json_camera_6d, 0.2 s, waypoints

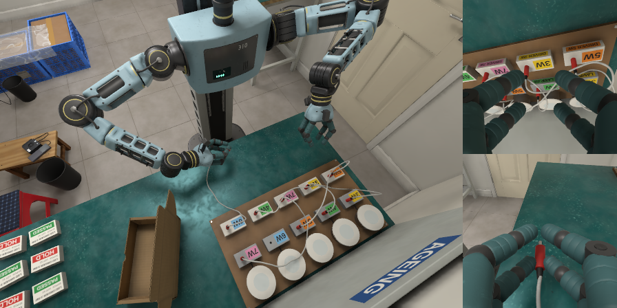R -25 -18 839, 76 -24 60, 55 73 -40, 2, tips 19 -9 131, 19 9 131, -19 11 132, -19 -11 132. L 292 -50 759, 8 83 55, 98 -17 11, 27, tips 19 22 131, 19 -22 131, -19 -22 131, -19 22 131. Base. Camera 816, 2 -47 -88
{"right": {"position": [-0.025, -0.018, 0.839], "rotation": [0.344, -0.637, -0.690, 0.553, 0.731, -0.400], "gripper": 0.002, "thumb": [0.019, -0.009, 0.131], "index": [0.019, 0.009, 0.131], "middle": [-0.019, 0.011, 0.132], "ring": [-0.019, -0.011, 0.132]}, "left": {"position": [0.292, -0.050, 0.759], "rotation": [-0.182, -0.525, 0.831, 0.980, -0.166, 0.110], "gripper": 0.027, "thumb": [0.019, 0.022, 0.131], "index": [0.019, -0.022, 0.131], "middle": [-0.019, -0.022, 0.131], "ring": [-0.019, 0.022, 0.131]}, "base": [0.000, 0.000, 0.000]}

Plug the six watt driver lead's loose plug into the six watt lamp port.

{"right": {"position": [-0.009, -0.011, 0.795], "rotation": [0.397, -0.747, -0.533, 0.627, 0.645, -0.437], "gripper": 0.002, "thumb": [0.019, -0.009, 0.131], "index": [0.019, 0.009, 0.131], "middle": [-0.019, -0.008, 0.123], "ring": [-0.019, 0.007, 0.123]}, "left": {"position": [0.303, -0.067, 0.747], "rotation": [-0.182, -0.526, 0.831, 0.980, -0.166, 0.109], "gripper": 0.028, "thumb": [0.019, 0.022, 0.131], "index": [0.019, -0.021, 0.131], "middle": [-0.019, -0.022, 0.131], "ring": [-0.019, 0.023, 0.131]}, "base": [0.000, 0.000, -0.001]}
